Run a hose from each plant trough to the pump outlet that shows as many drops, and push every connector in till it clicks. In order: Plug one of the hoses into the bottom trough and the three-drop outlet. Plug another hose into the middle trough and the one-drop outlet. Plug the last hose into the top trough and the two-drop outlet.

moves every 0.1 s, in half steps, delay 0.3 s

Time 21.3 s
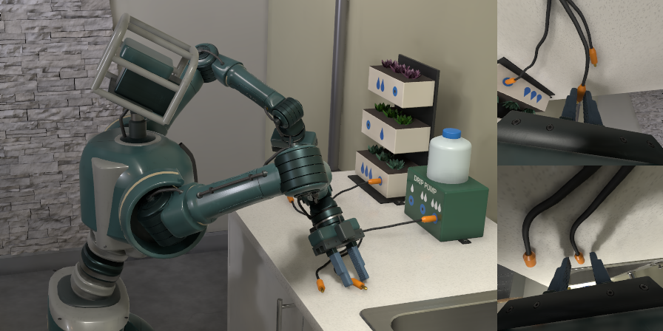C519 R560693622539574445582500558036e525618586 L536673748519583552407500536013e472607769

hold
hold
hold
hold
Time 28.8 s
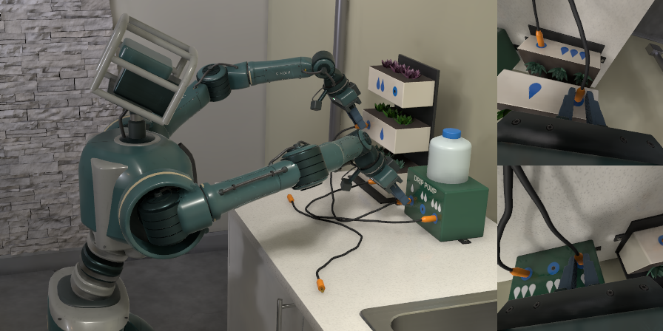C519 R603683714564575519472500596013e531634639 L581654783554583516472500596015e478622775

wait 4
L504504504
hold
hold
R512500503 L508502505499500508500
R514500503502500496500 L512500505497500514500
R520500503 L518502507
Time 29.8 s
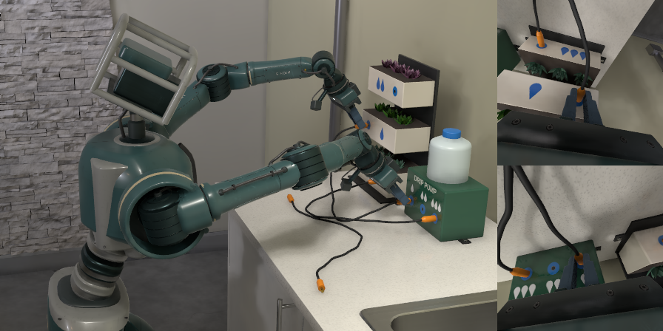C519 R603683714564575519472500596013e531634639 L581654783554583515472500596013e478622775

R526500504502500494500 L525504510500500498500
R532500506 L531506512502500494500
R539502508501500492500 L535506514
R539502508503500492500 L535506514503498492500
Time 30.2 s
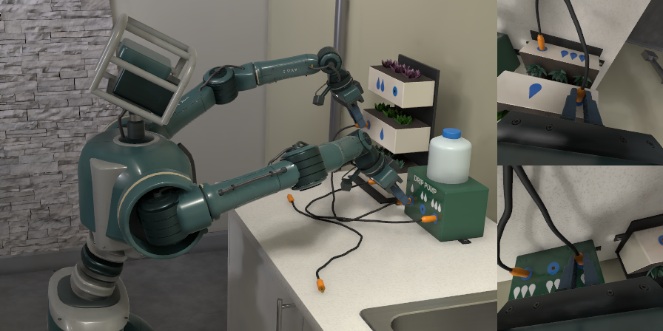C519 R603683714564575519472500596013e531635639 L582653783547587514472500596013e484622770

R543502507 L537506514
L539506514
hold
hold
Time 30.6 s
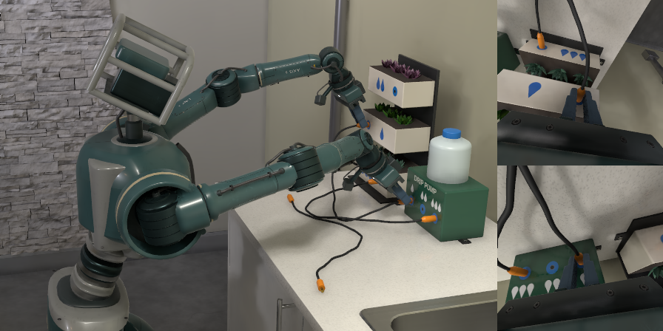C519 R604683714564575518472500596013e530636641 L583653783547587514472500596013e486624767

R526502504503500492500 L525506510
R512500501504500494500 L512504507502498494500
R504500500502500496500 L506502504500500496500
R500500498502500500513 L502502502500500498513
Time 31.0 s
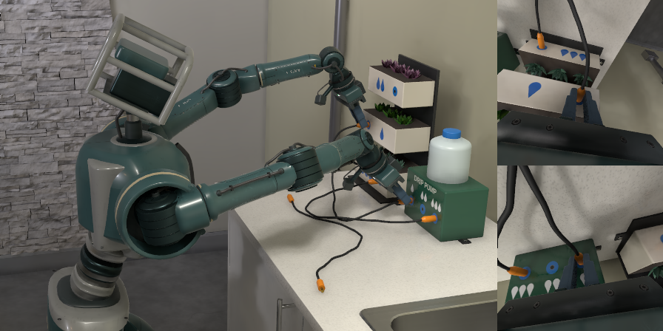C519 R604683714564575518472500596013e530637642 L583653783546588514472500596013e487624766

R500500498500500500500 L502502502
R498500500 L500502500
L498498498500500500500
R496496498500500498510 L496496498500500500510
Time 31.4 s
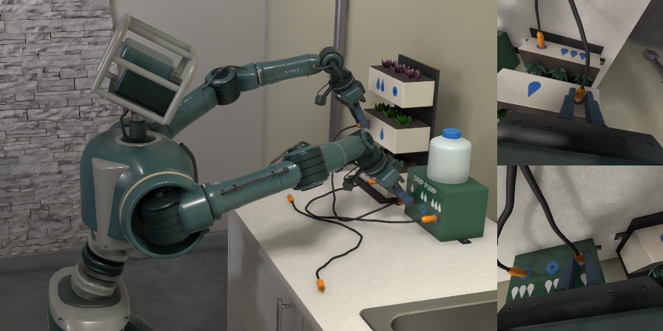C519 R604683714563575519472499596022e531635639 L583653784547587514472500596023e484622769

R483484491 L484484493
R469470482500502500500 L469470490500496500500
R460466469500518502500 L461466484502484498500
R457472453500538504500e487452489 L459476481502470496500
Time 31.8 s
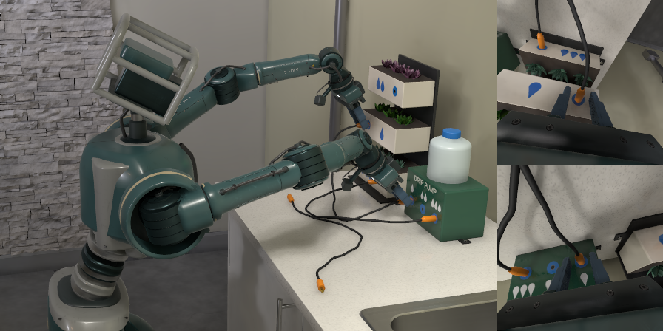C519 R603683714564574519472500596036e531634639 L582653783547587514472500596036e484622770

R452478437498552506500 L454486477503460492500
R445480421498560506500 L450490473505454492500
R438484404500564506500 L448496467505450492500
R433488390500564506500 L445502461506450494500e479462485
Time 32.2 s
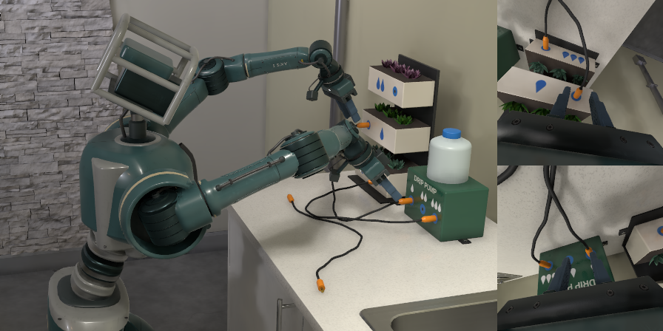C519 R594676706566575507490500599036e530626634 L574647780547586522458500591036e476617774

R431492386500558506500 L443508458506454494500
R431494386500554504500 L445512455506458496500
R432496384500552504500 L447520455504460496500
R432498384502550506500e488474433 L447524455506462496500
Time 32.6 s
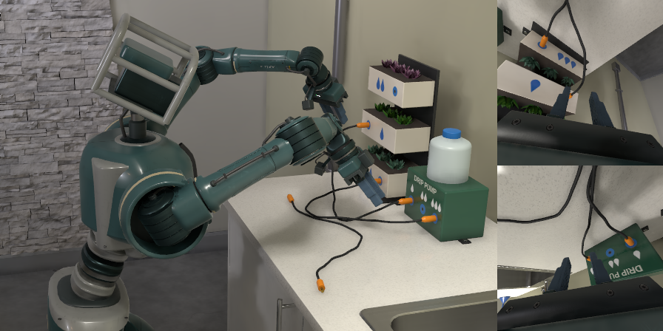C519 R580673685560577479534500594036e527616628 L562647772541581542429500571036e469609773

R432502384502548506500e485478429 L447528453506462498500
R432504386502548504500e485484427 L447532453506462498500
R432508386502548504500 L449540453506462498500
R432510386502550504500 L449548455506462498500
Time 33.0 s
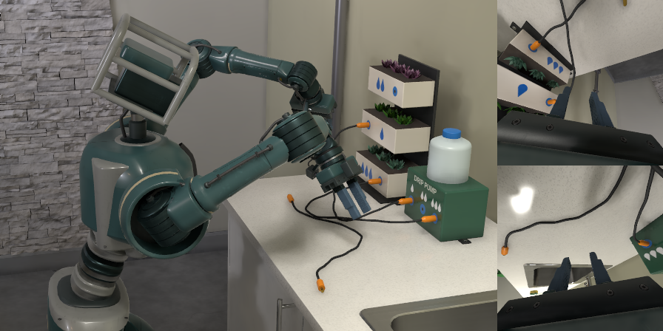C519 R566672661546579461566499576036e525610614 L551651763530578556412500548036e469604769

R433514388502554504500 L449558453508460499500
R437518394504558504500 L451568455508456499500
R446524413504556504500e482512435 L459574463508456499500e549516453
R460526436504550504500e487512455 L470572474508462499500
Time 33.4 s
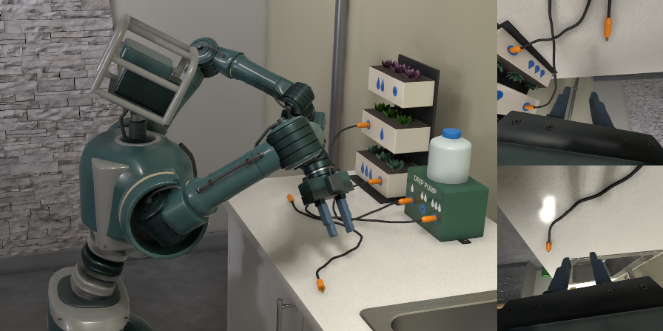C519 R551673637529581449588499548036e522608597 L540660753514574565402500521036e473602762

R476524464502536502500 L481564485504472500500
R487518483500522502500 L492550495502484502500
L496528498
L498510500500498500500
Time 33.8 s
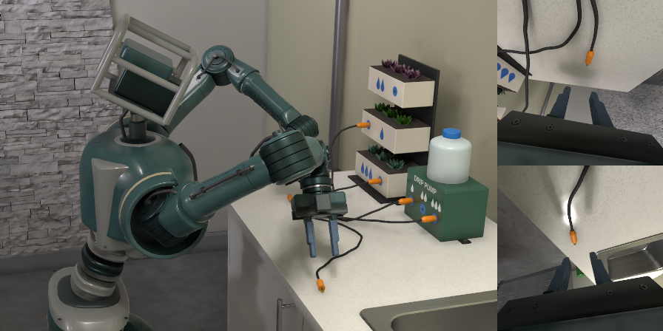C519 R541678621507583444599500512036e518610583 L532675745494570571400500492036e483605753

R500500500 L500500500
hold
hold
hold
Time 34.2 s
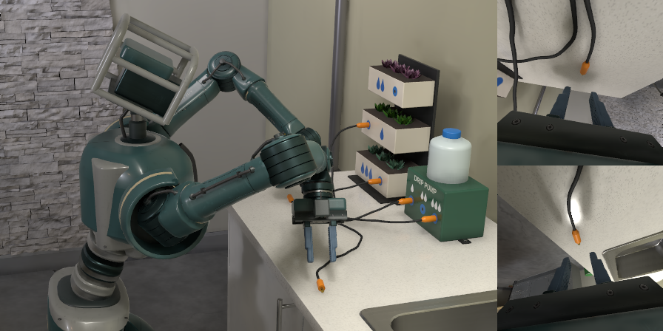C519 R540680619503583444600500506036e519612582 L531680745490569571401500487036e487609751

L500498500
L498498498
hold
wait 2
R500516500502502500500 L502516500
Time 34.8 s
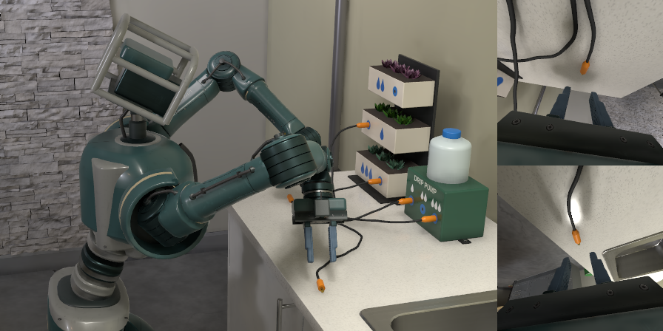C519 R540680619503583444600500506036e519612582 L531680745491569571401500487036e487608751

R500534502 L502532500
R500544502500502500500 L502542500
R500542500 L500542500
R498538500 L500538500
R500532500 L500532498
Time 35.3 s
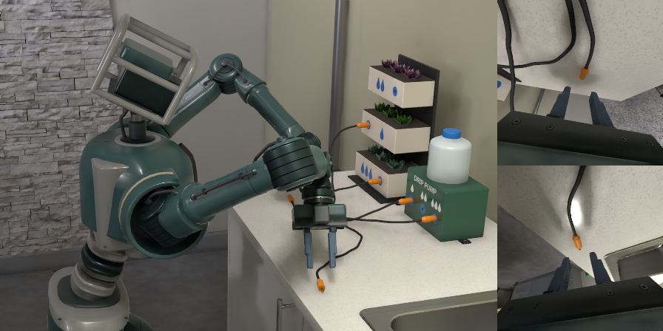C519 R540685620503583444600500505036e520613582 L531684745490569571401500487036e488610751

R500524500 L500522500
R500516500 L500516500
R500508500
hold
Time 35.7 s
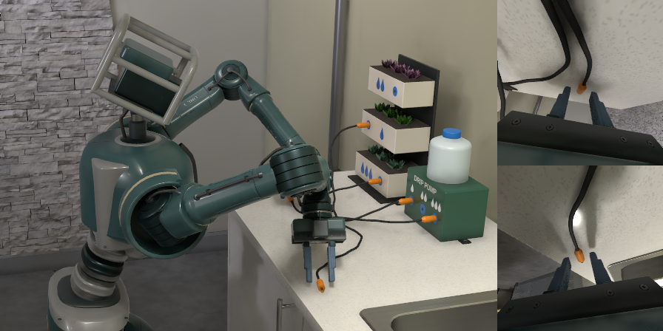C519 R540692620502583444600500505036e523617584 L531692745490569571401500487036e491614751

L500500500
R500500500500500500464 L500500500500502500464
hold
L500500500500500500500
hold
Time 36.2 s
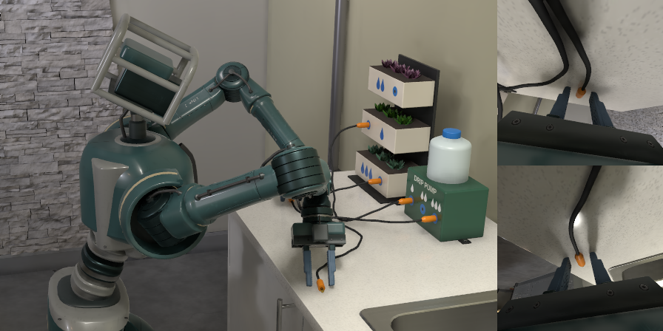C519 R540694619503583444600500505036e523618584 L531693745491569571401500487036e492615751

hold
hold
hold
hold
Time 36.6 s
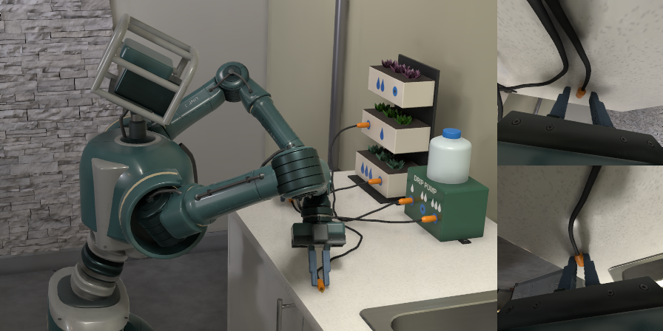C519 R540694619503583444600500505013e523618584 L531693745491569571401500488032e492615751

hold
hold
R500484502500494500500 L500482500500504500500
R504468504500486500500 L502466502500512500500
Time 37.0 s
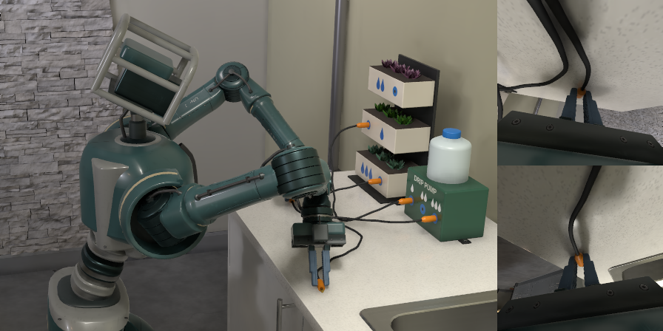C519 R540694619503583444600500505013e523618584 L531693745491569571401500488013e492615751

R511464509500470500500e486478497 L508456503500524500500
R517468517500452500500e486478499 L516454505500536500500
R530468532500442500500 L527442510500546500500
R543466545500438500500 L533430514500550500500
R556468563500436498500 L543420517500550500500e444462534
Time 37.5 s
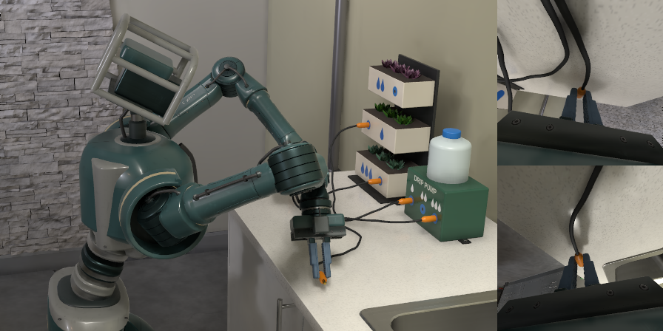C519 R541689620509583445599500516013e521615583 L532688745497569572400500497013e488611752

R565470576500436498500 L553412521500550500500e444468534
R576474589500436500500 L562404524500548500500e446480536
R582478597500438500500 L566402528500546500500e452490537
R587484601500442500500 L570404528500546498500e462496533
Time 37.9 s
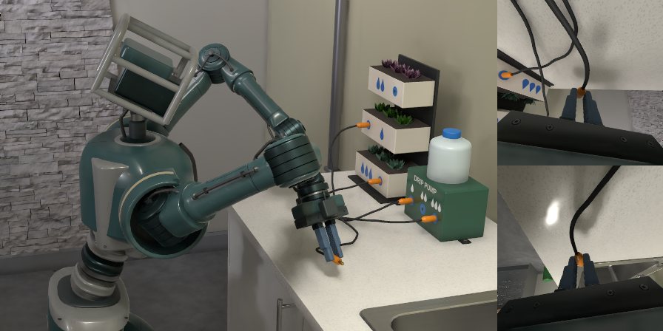C519 R548683628529583452585500552013e520612585 L537676747519570569404500527013e478604758

R587488601500446498500 L570406528500544498500e474500526
R587492601502448498500 L570410528500540500500e485506519
R587496599502448500500 L570414528500540500500e497508512
R587500599502446500500 L574418527500542500500
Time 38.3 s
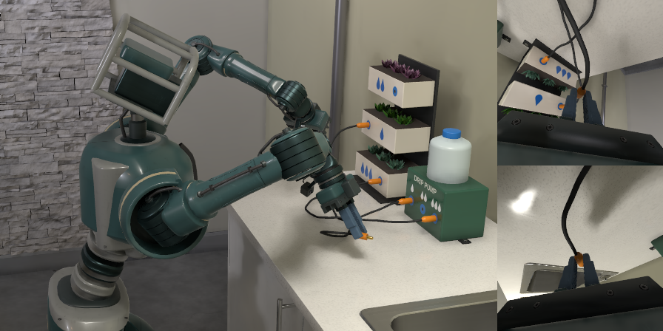C519 R567677650548583472549501587013e524612594 L553653753545570556422500562013e468601766

R586502595500446498500 L574422525502544500500
R579504581500448498500 L568434522502542498500
R568508564502452498500 L559450518502538498500
R551508545502462500500 L547466513500530498500
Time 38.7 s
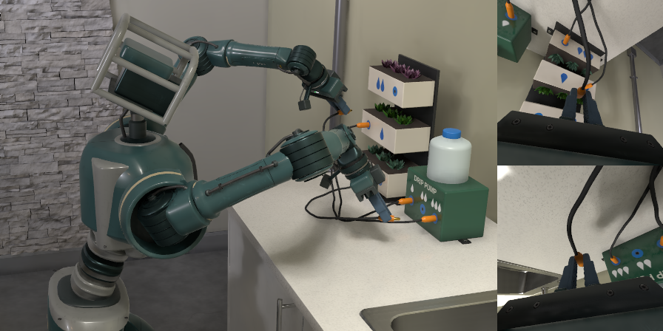C519 R586676671555583493512500599013e529617606 L568634759559570540444500583013e468603768

R536508528502474500500 L535480508500520500500
R519506513 L518492503502510500500
R506504502500496500500 L506498500
hold
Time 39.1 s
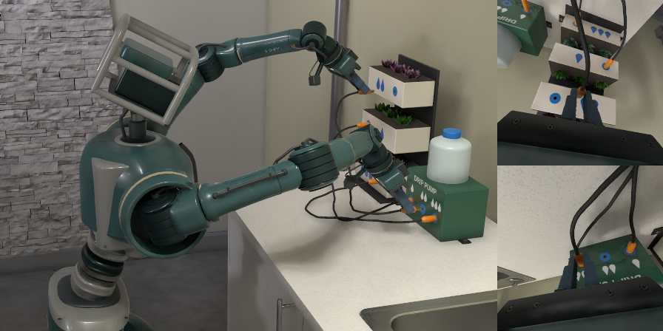C519 R600677685554583512478500598013e533625614 L580623763568570523468500595013e473607768

hold
hold
hold
R499506512 L505498490
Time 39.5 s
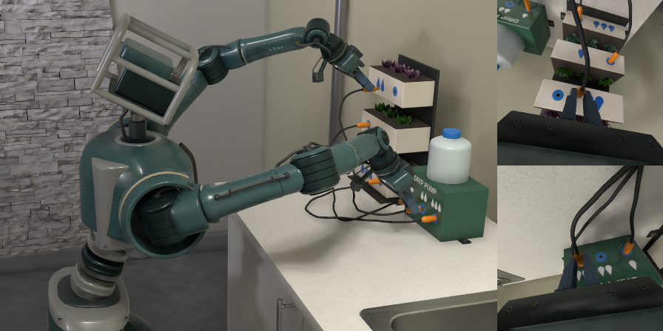C519 R603678686554583515472500596013e534627614 L583622764569569520472500596013e475608766

R496514528 L510498475
R495520540 L518500463
R499522544 L522500463
R503520540 L522500467
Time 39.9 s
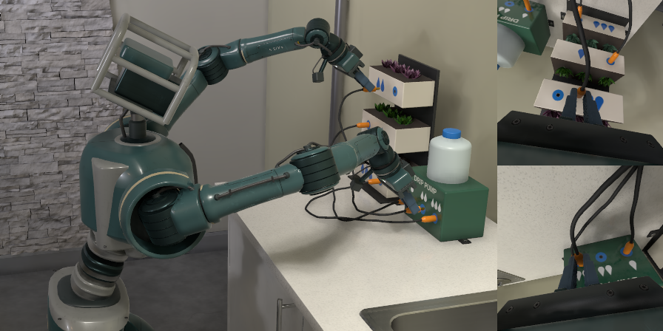C519 R602679687554583515472500596013e534628615 L583621763569569520472500596013e476607766

R506514530 L521500477500500498500
R509508517 L519498489
R513504511 L518498499
R516502507 L516500503
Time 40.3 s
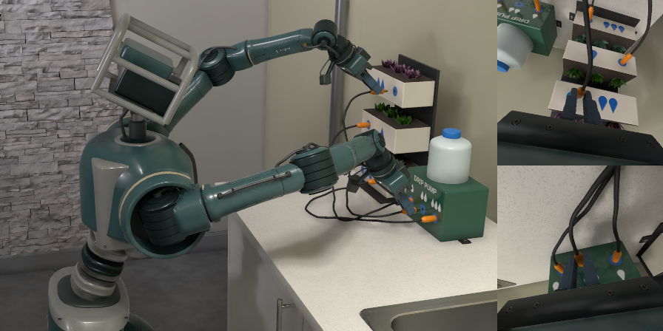C519 R602683696553583515472500596013e534631624 L587621756569570521472499596013e480607760

R516500505 L516502505
R516498505 L516500505
R520500503500500498500 L516502505
R518502503 L514502505
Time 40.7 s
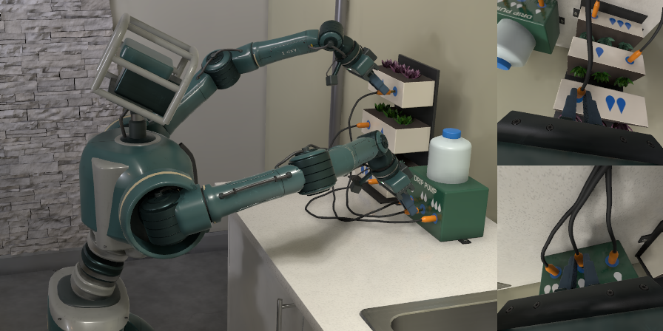C519 R605684699553583515472500596013e534633628 L591621755569569521472500596013e484608757

hold
L508502503
hold
hold
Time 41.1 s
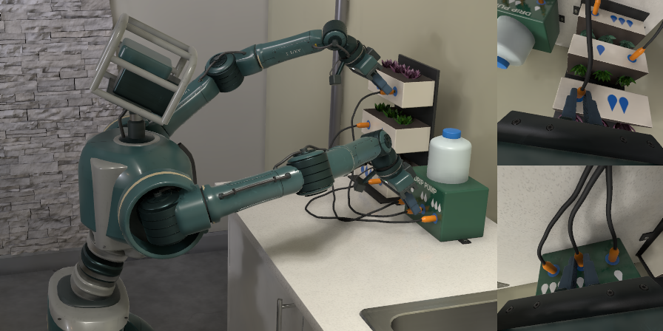C519 R606684699553583515472500596013e533635631 L593621755569569520472500596013e486610754

R514500501500500500500 L510502503502500496500
R516500503500500504500 L514504505
R522500503500500502500 L518504507
R528502504 L525504508500500496500
R536502506502500494500 L531506512502500494500
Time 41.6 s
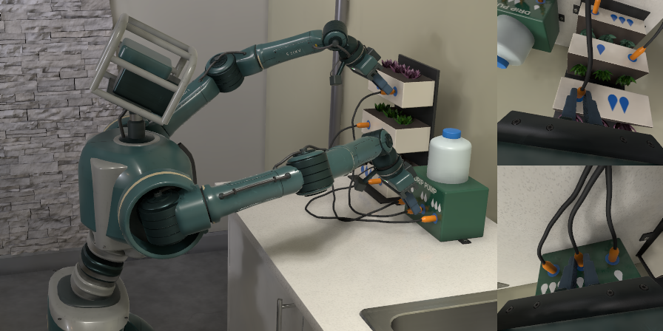C519 R606684699551585514472501596013e533635632 L593621755569569521472499596013e486610754

R541502507503500492500 L535506514501500492500
R545504507 L537506514501500492500
R542504505503500490500 L537506514
R540504505
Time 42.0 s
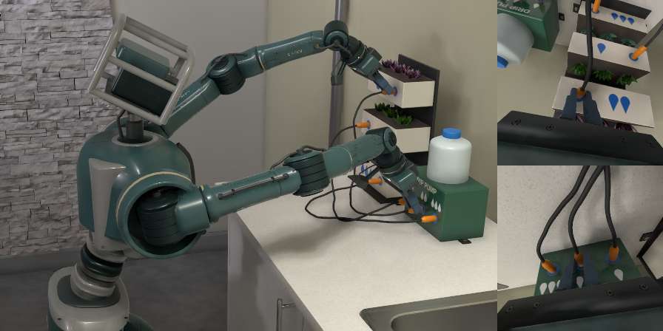C519 R607684700549586514472501596013e533637635 L595621756570569521472499596013e488611752

hold
hold
R524504502504500494500 L523506511
R512504499 L512504505502500494500
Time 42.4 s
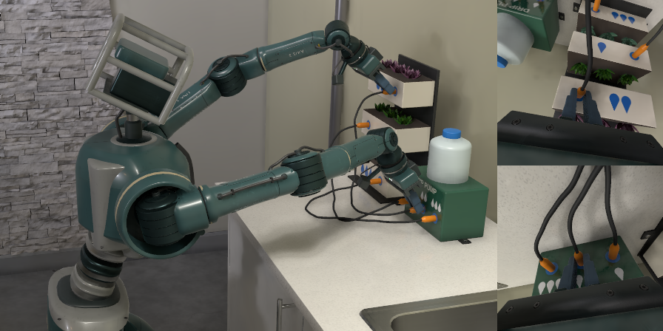C519 R608684700550586514472501596013e532638638 L595621756569569520472499596013e490612750

R504502498502500498500 L504504502500500498500
R498502498500500500513 L500502500500500500513
R498502498 L500502500
hold
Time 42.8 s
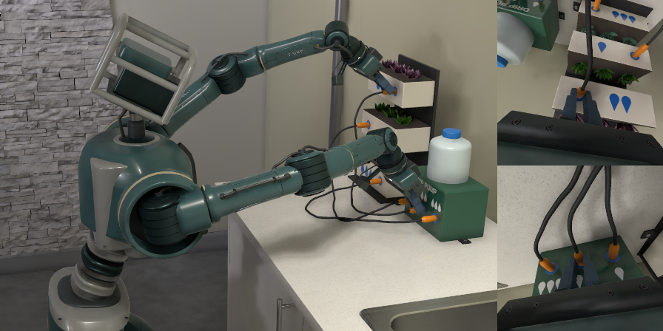C519 R608684700551585514472500596013e533636635 L595621756570569520473499596013e488611753

hold
R496496498500500502510 L496496498500500500510
R482480493 L482480495
R465460486 L463460490
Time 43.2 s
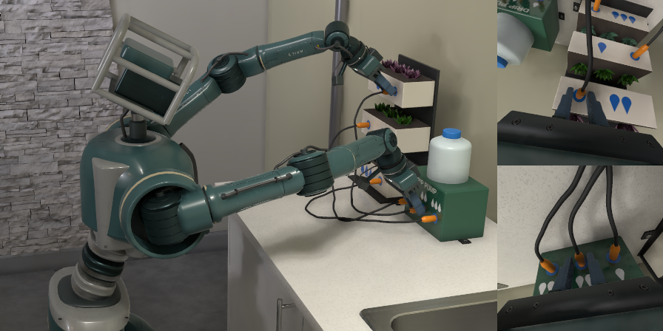C519 R608684700550585514472501596026e533636634 L595621756570569520473499596026e487610754

R450444473e494444442 L443442488
R441438460 L431438490
R440440446500500500500 L426440495e443460522
R442446436 L426446499
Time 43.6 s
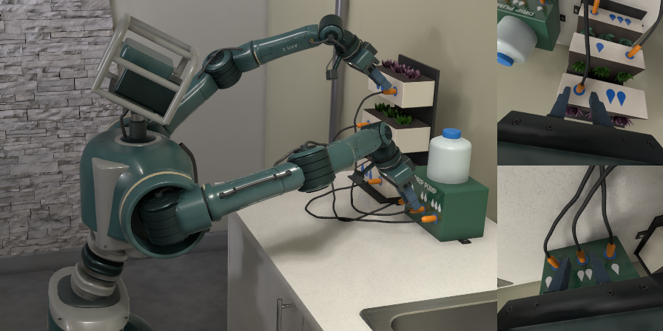C519 R603678698550586514472500596036e533632630 L589616754570569520473499596036e484608755

R447456427 L428454501
R453462425 L432462504
R464470434 L442472506
R473478450 L456480505
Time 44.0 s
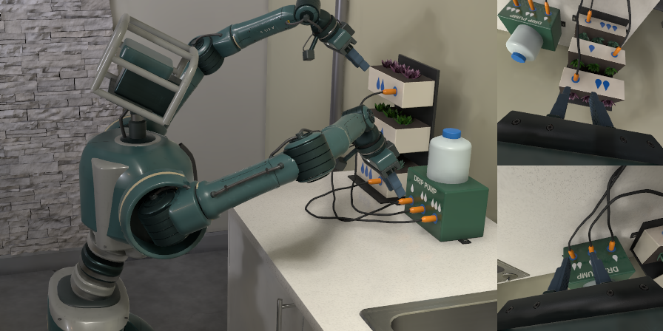C519 R590666686550585514472500596036e531620613 L574603753570569521473499596036e472600760

R486490473 L478490503
hold
hold
R500500500
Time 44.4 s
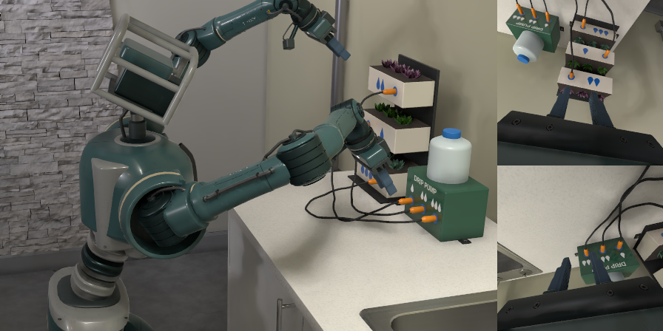C519 R583660673550585515472500596036e527616597 L562598754570569520473499596036e463597765

hold
hold
L500500500
hold
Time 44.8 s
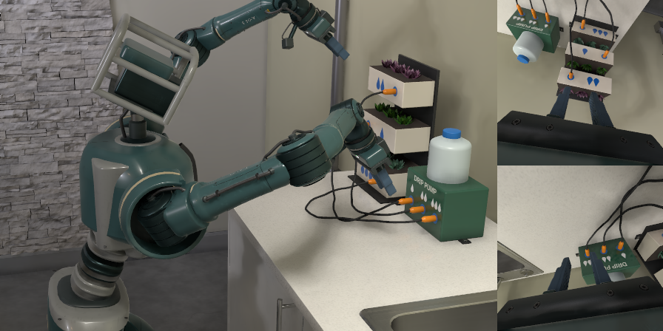C519 R583660673550585514472500596036e527616596 L562598754570569520473499596036e463597765

hold
hold
hold
hold
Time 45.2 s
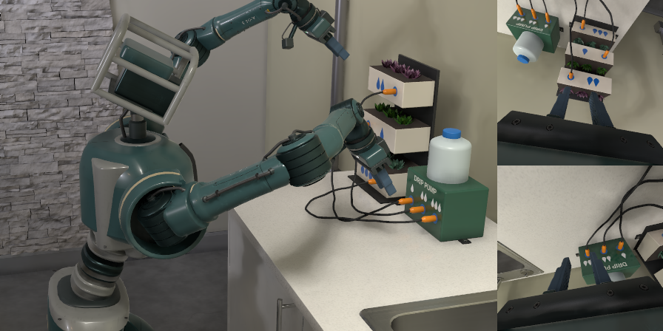C519 R583660673550586514472500596036e527616596 L562598754570569520472499596036e463597765

hold
hold
hold
hold
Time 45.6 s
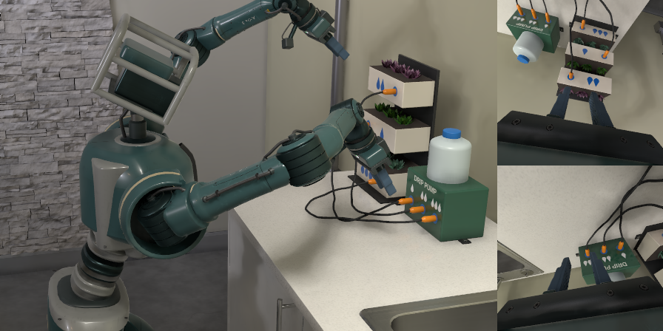C519 R583660673550585514472500596036e527616596 L562598754570569520472499596036e463597765

done
